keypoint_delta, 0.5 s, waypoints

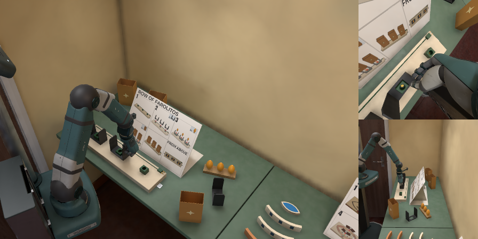R -234 1338 1135, -47 80 38, 62 60 -51, 7, tips 15 35 125, 24 56 126, 7 58 126. Base. Camera 1451, 2 70 71, 100 -2 0

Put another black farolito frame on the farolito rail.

R497510503505504496496495504t501505499i500498500m500496499 B500500500
